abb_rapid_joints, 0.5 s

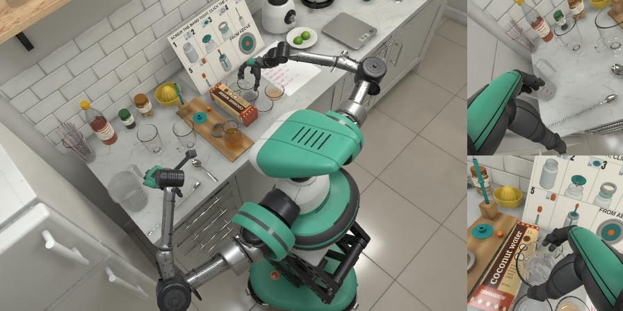R joints 123 89 -103 116 -93 56 -130, 506 -312 1049, 9 42 -90, 98 -20 1, 75, tips 15 2 125, 24 93 125, 6 91 125, -10 42 56, -22 42 51. L joints 89 76 -42 130 84 -98 49, 408 256 1137, 0 0 -100, -100 0 0, 96, tips 15 12 123, 21 -106 124, 4 -106 125, -12 -107 122, -28 -104 102. Torso joints 232. Base. Camera -217 461 2229, 40 -33 -85, -78 -62 -12
T_ROB_R: MoveAbsJ [122.8,88.7,-103.3,116.5,-92.8,56.3,-130.1], vmax, fine, tool0;
T_ROB_R: g_MoveTo 75.3;
T_ROB_R: Set_thumb [14.9,1.7,125.1];
T_ROB_R: Set_index [24.2,93.0,125.4];
T_ROB_R: Set_middle [5.8,91.0,125.3];
T_ROB_R: Set_ring [-9.9,42.1,56.1];
T_ROB_R: Set_little [-21.8,41.5,50.7];
T_ROB_L: MoveAbsJ [88.7,75.6,-42.4,130.0,83.5,-98.4,49.5], vmax, fine, tool0;
T_ROB_L: g_MoveTo 96.0;
T_ROB_L: Set_thumb [15.1,12.0,123.1];
T_ROB_L: Set_index [21.1,-105.7,124.2];
T_ROB_L: Set_middle [4.0,-106.2,125.3];
T_ROB_L: Set_ring [-12.5,-106.9,121.5];
T_ROB_L: Set_little [-28.1,-104.4,102.2];
Set_torso [231.7];
Set_base [0.0,0.0,0.0];

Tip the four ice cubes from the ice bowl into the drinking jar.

T_ROB_R: MoveAbsJ [132.0,83.2,-104.9,130.8,-92.1,62.1,-119.4], vmax, fine, tool0;
T_ROB_R: g_MoveTo 60.3;
T_ROB_R: Set_thumb [16.7,29.3,124.2];
T_ROB_R: Set_index [22.8,76.3,125.7];
T_ROB_R: Set_middle [5.9,78.1,124.1];
T_ROB_R: Set_ring [-10.0,41.9,56.3];
T_ROB_R: Set_little [-21.3,41.1,51.5];
T_ROB_L: MoveAbsJ [87.3,75.5,-41.1,130.2,83.3,-98.6,49.4], vmax, fine, tool0;
Set_torso [232.5];
Set_base [0.1,0.2,0.0];
